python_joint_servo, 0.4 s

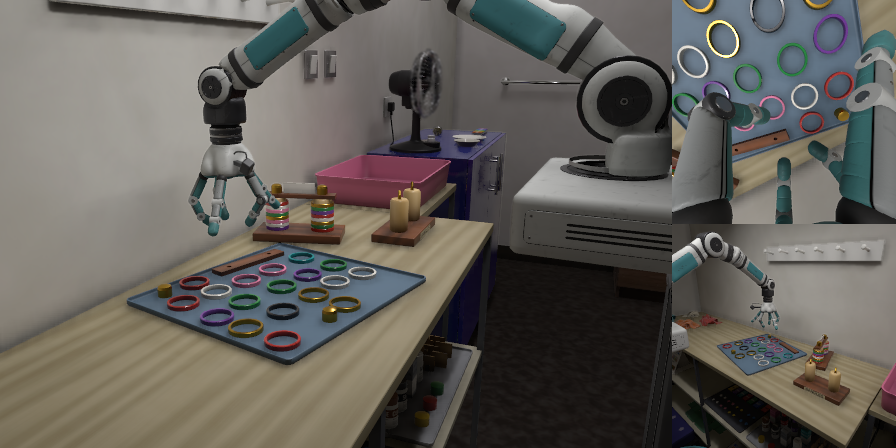R joints -5 50 72 0 58 3, 713 57 143, -2 -1 -100, 100 4 -2, 62, tips 0 -39 141, 111 -36 131, 23 32 141, -23 31 140, -108 -35 134. Torso joints 741. Base. Camera 36 965 443, 43 -86 -27, -89 -45 0
arm.servo_j([-0.088, 0.880, 1.265, -0.008, 1.012, 0.052])
arm.gripper.move(0.062)
arm.move_thumb(0.000, -0.039, 0.141)
arm.move_index(0.111, -0.036, 0.131)
arm.move_middle(0.023, 0.032, 0.141)
arm.move_ring(-0.023, 0.031, 0.140)
arm.move_little(-0.108, -0.035, 0.134)
torso.move(0.741)
base.move(0.000, 0.000, 0.000)

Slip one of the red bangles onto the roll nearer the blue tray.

arm.servo_j([-0.205, 1.056, 1.057, 0.007, 1.036, 0.380])
arm.move_thumb(0.000, -0.038, 0.140)
arm.move_index(0.114, -0.037, 0.128)
arm.move_middle(0.023, 0.031, 0.140)
arm.move_ring(-0.023, 0.032, 0.140)
arm.move_little(-0.112, -0.036, 0.130)
